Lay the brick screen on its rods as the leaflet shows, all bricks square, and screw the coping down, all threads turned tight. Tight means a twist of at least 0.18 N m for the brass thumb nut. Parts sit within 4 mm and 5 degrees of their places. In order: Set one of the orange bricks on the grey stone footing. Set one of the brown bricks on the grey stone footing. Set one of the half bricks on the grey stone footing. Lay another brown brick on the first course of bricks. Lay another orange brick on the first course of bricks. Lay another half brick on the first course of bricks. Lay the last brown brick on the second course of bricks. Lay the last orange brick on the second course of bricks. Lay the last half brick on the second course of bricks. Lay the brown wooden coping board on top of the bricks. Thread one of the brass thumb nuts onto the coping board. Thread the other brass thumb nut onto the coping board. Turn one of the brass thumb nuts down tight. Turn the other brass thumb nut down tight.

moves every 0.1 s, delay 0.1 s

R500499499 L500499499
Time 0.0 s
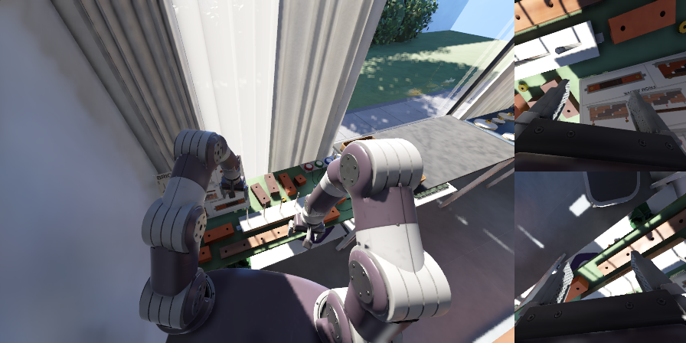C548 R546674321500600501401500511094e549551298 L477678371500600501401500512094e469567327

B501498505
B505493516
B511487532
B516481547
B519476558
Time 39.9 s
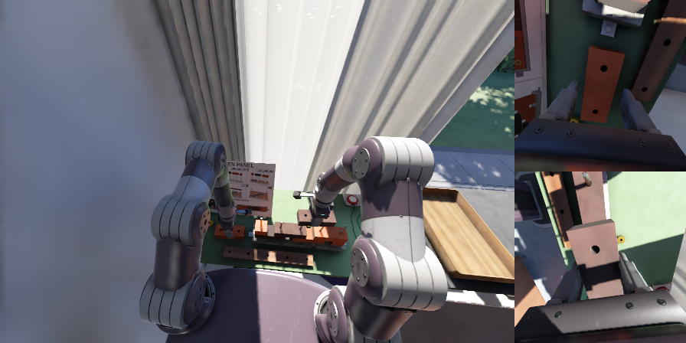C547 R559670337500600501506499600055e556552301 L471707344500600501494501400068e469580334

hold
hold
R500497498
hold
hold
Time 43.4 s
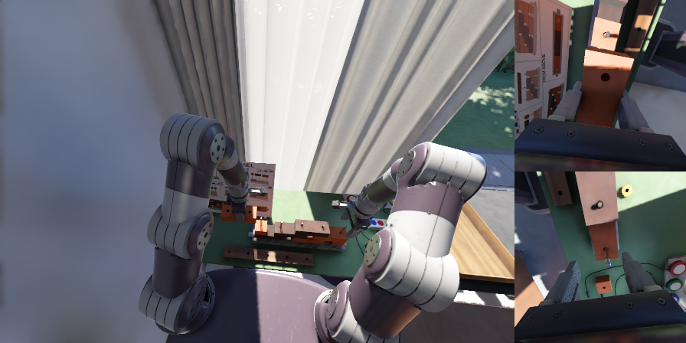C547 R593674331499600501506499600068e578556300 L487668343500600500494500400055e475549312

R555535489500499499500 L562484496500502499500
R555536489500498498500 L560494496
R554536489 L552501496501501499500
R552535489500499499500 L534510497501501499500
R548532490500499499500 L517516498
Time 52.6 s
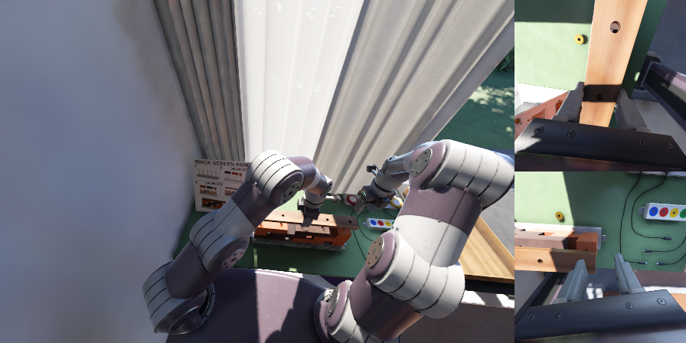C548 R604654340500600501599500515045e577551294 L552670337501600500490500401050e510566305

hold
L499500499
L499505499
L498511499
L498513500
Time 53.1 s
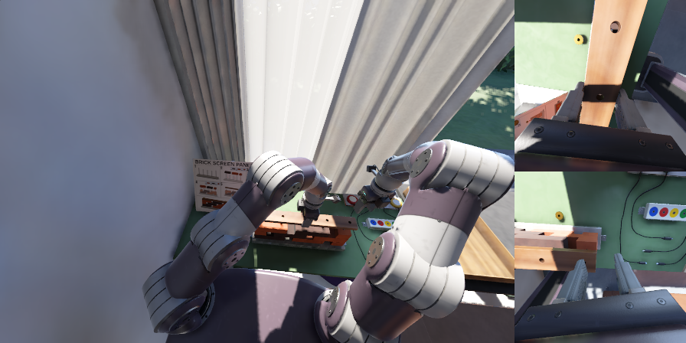C548 R604654340500600501599500515045e577551295 L552671337501600500490500401050e510567305

L499512500
L499507499
L499502499501500500500
hold
hold
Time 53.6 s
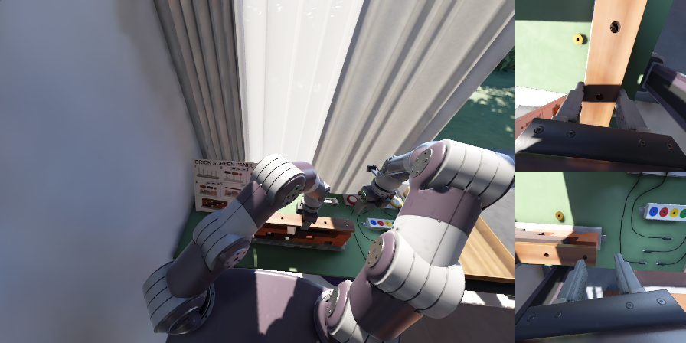C548 R604654340500600501599500515045e577551295 L552676337501600501490501400050e512570307

L499506499
L499514499
L499515499
L499511499
L499506499
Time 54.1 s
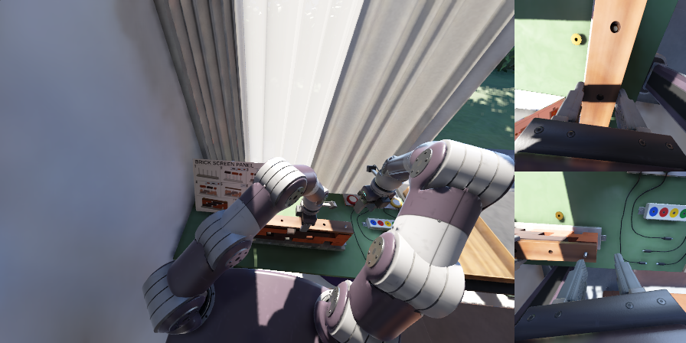C548 R604654340500600501599500515045e577551295 L552682337501600501490501400050e514573308

L498501499
hold
hold
L499500499500500500514
hold
hold
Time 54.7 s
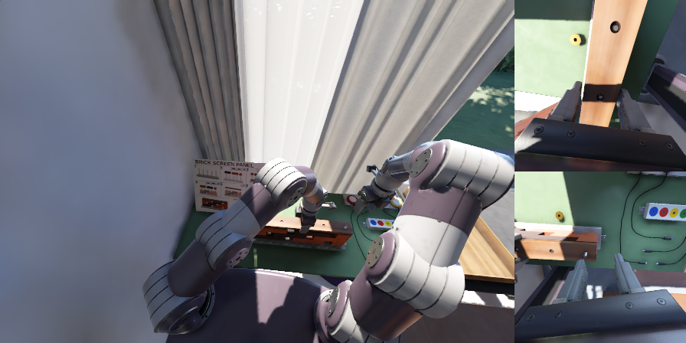C548 R604654340500600501599500515045e577551295 L552683337501600501490501400064e514574308

hold
L498496499
L498485500
L495473501500499500500
L484467502500497500500
L472467504500494500497
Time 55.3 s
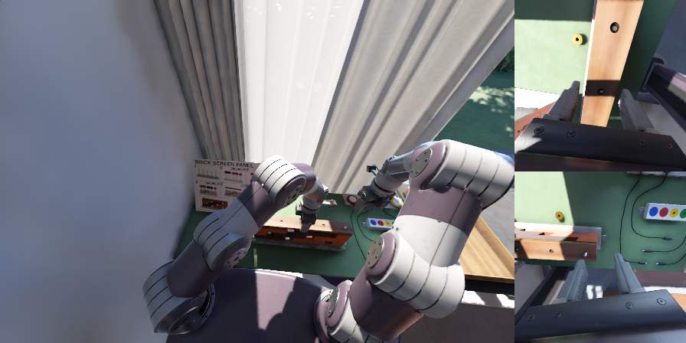C548 R604654340500600501599500515045e577551295 L551677338501600501491501400064e512570307

L456478506500491500500
L444489508500489501497
L438496509499489501500
L437499510499488501500
L437500510500488501500
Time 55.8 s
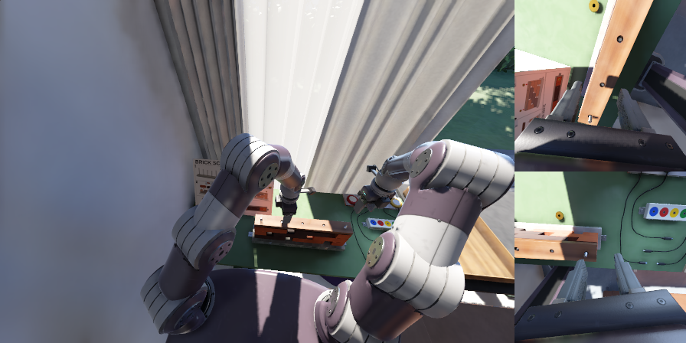C547 R604654340500600501599500515045e578551295 L532668341502600501505501400058e497557308

L438500509500488501495
L438502509500488501500
L437506509500488501500
L438512509500488501500
L440517509500488501496
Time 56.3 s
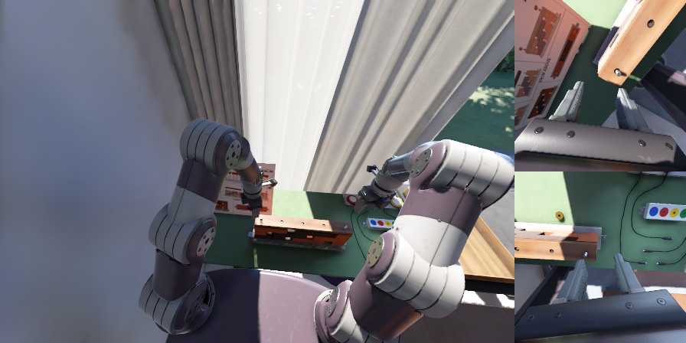C548 R604654340500600501599500515045e578551295 L499668347501600501527500404053e480552313

L442524509500489501500
Re500501501 L444529508501490501500e470518528
L448534507501490501500
L451539507501490501497
L453542507500491501500
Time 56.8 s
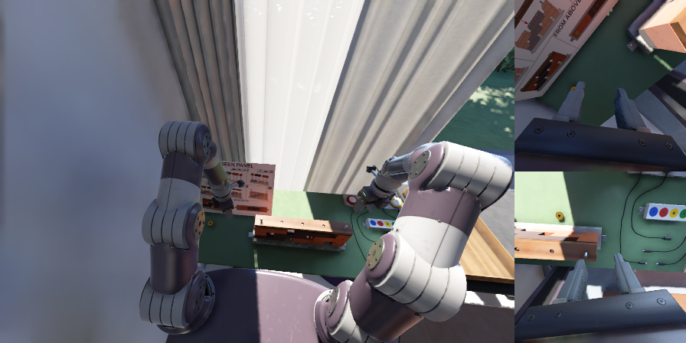C548 R604655340500600501599500515045e578552295 L466683353501600501547500412049e463561326

L455543507500492501500
L458544506501492501500
L463543505501493501500
L475537502501495501500
L488528500
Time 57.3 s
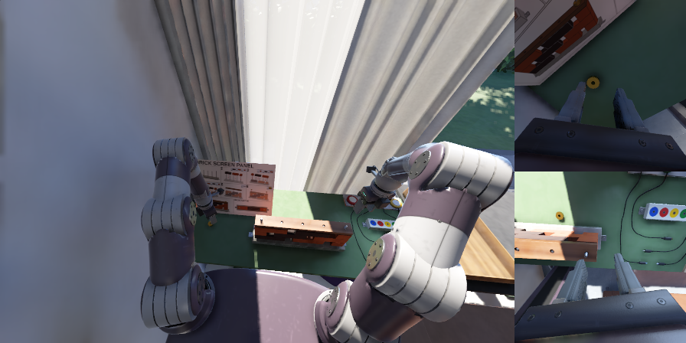C548 R604655340500600501599500515045e578552294 L444706357501600500560500420046e446582337

L496516499
hold
hold
hold
hold
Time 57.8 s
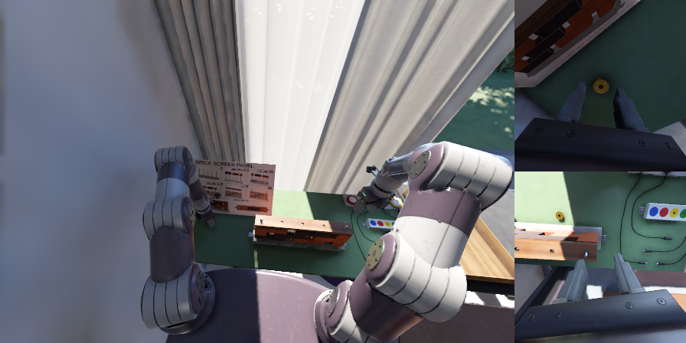C548 R604655340500600501599500515045e578552294 L440714357500600501562501421046e444589339

hold
L501500500
hold
hold
hold
L500506499
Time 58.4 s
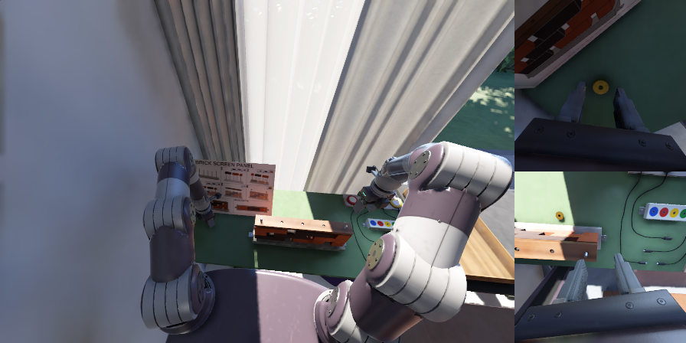C548 R604655340500600501599500515045e578552294 L441714357500600501562501421046e444589339

L500513499
L500516499
L500514499
L500508499
hold
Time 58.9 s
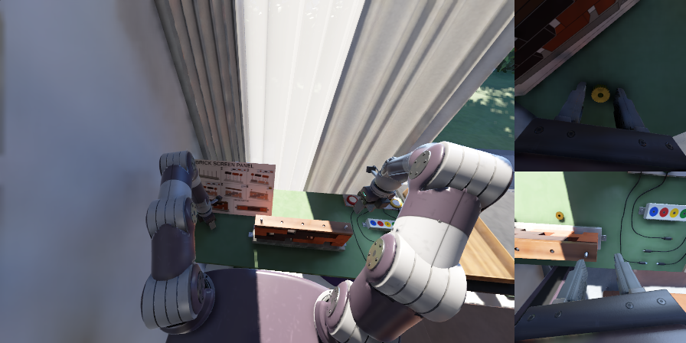C548 R604655340500600501599500515045e578552294 L441721357500600501562501421046e444595341

hold
hold
L500499500500500500460
L500499500500500500460
L500499499500500500462
hold
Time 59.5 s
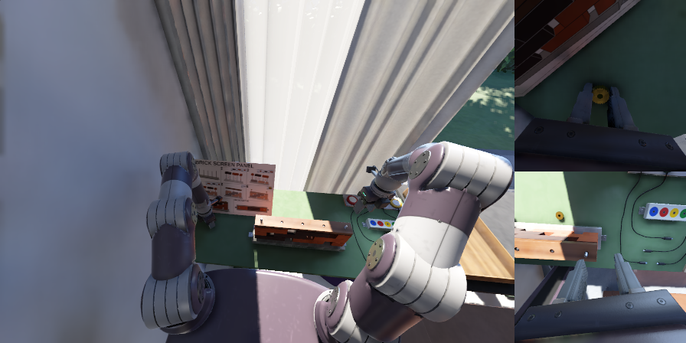C548 R604655340500600501599500515045e578552294 L441721357500600501562501421027e444596341

R493499502 L500493499
R480500508 L501480499
R466506514 L507466498
R455515519 L516456495500499500500
R451525521 L528454493
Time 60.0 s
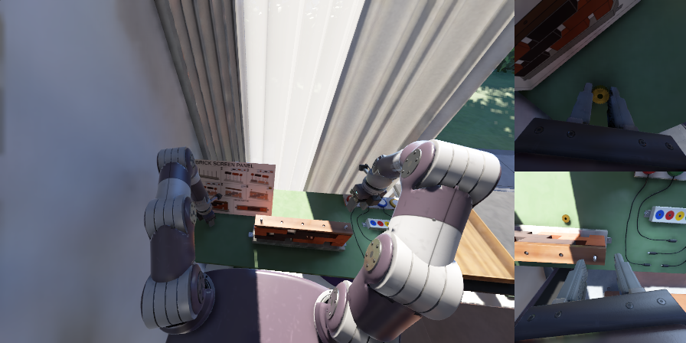C548 R599656342500600501599500515045e574552297 L441716357500600501562501421027e445588339

R453534521 L540459490500499500500
R458543518 L547464488499498499500
R463549516 L551467488499498499500
R470554512 L551468487
R479558508 L551468486499499499500
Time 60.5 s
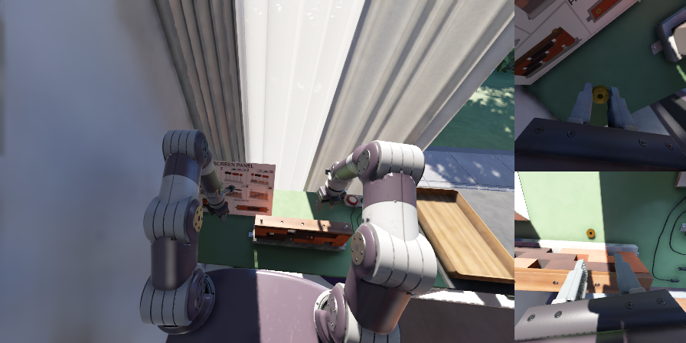C548 R573676354500600500599500515045e565564311 L463693352500600502564502423027e462568331

R488561504 L551468487499498499500
R495562502 L552469487500498499500
R499555500 L551469487500498499500
R500541498 L550469487499498499500
R500525499 L545474488
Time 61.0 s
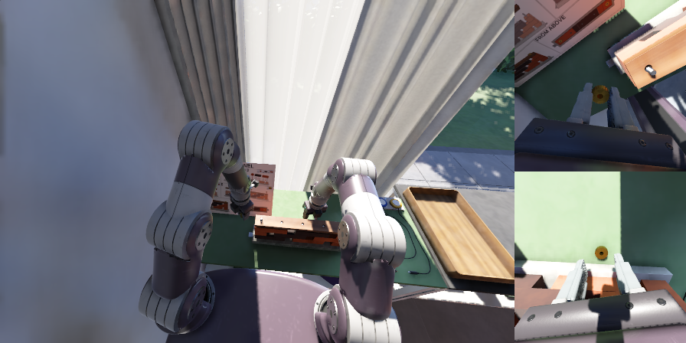C548 R567708356500600500599500515045e563588324 L490676346500600502566501425027e479555316

R500510499 L536482490499499500500
L525494494
R499499499 L514507496
R499500500 L506512498500500499500
hold
